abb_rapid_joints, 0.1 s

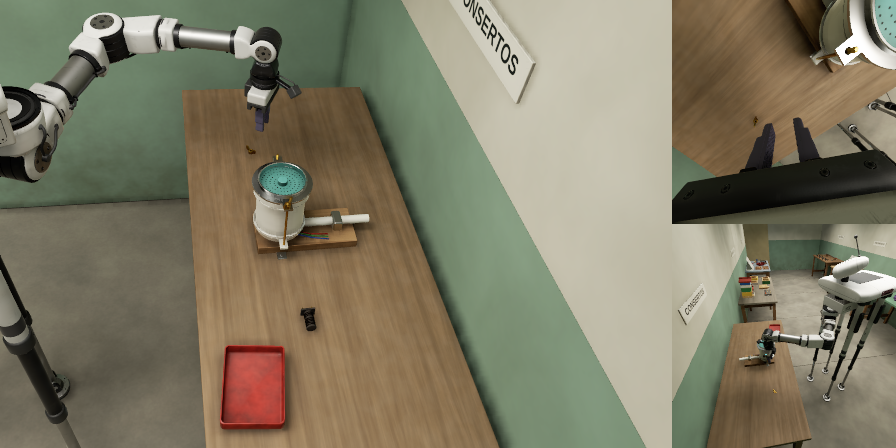R joints -47 99 87 86 82 94 8, 807 37 217, 0 1 -100, -74 -67 -1, 27. Torso joints 675. Base. Camera 182 -1041 1200, 45 52 -73, 83 -54 13
MoveAbsJ [-47.1,98.6,86.6,86.0,82.0,94.1,8.2], vmax, fine, tool0;
g_MoveTo 26.9;
Set_torso [674.6];
Set_base [0.0,0.0,0.0];

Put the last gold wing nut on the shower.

MoveAbsJ [-49.2,96.7,88.0,81.8,83.9,93.1,21.5], vmax, fine, tool0;
g_MoveTo 27.0;
Set_base [-0.2,0.1,0.0];
